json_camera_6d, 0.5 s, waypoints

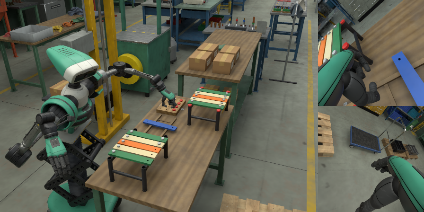R -418 261 1355, 2 87 49, 52 41 -75, 96, tips 15 -12 123, 21 106 124, 4 106 125, -13 107 122, -28 104 102. L 70 15 2156, 2 88 47, -92 -17 36, 15, tips 17 -26 107, 17 -68 107, 7 -43 74, -10 -40 66, -21 -39 60. Base. Camera 1179, -2 -88 -48
{"right": {"position": [-0.418, 0.261, 1.355], "rotation": [0.854, -0.268, 0.445, 0.519, 0.406, -0.752], "gripper": 0.096, "thumb": [0.015, -0.012, 0.123], "index": [0.021, 0.106, 0.124], "middle": [0.004, 0.106, 0.125], "ring": [-0.013, 0.107, 0.122], "little": [-0.028, 0.104, 0.102]}, "left": {"position": [0.070, 0.015, 2.156], "rotation": [-0.399, 0.436, -0.806, -0.917, -0.169, 0.362], "gripper": 0.015, "thumb": [0.017, -0.026, 0.107], "index": [0.017, -0.068, 0.107], "middle": [0.007, -0.043, 0.074], "ring": [-0.010, -0.040, 0.066], "little": [-0.021, -0.039, 0.060]}, "base": [0.000, 0.000, 0.000]}

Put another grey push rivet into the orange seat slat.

{"right": {"position": [-0.418, 0.261, 1.355], "rotation": [0.854, -0.268, 0.445, 0.519, 0.406, -0.752], "gripper": 0.096, "thumb": [0.015, -0.012, 0.123], "index": [0.021, 0.106, 0.124], "middle": [0.004, 0.106, 0.125], "ring": [-0.013, 0.107, 0.122], "little": [-0.028, 0.104, 0.102]}, "left": {"position": [0.098, -0.034, 2.344], "rotation": [-0.273, 0.462, -0.844, -0.962, -0.112, 0.249], "gripper": 0.015, "thumb": [0.017, -0.026, 0.107], "index": [0.018, -0.068, 0.108], "middle": [0.007, -0.043, 0.074], "ring": [-0.010, -0.040, 0.066], "little": [-0.021, -0.039, 0.059]}, "base": [0.000, 0.000, 0.000]}
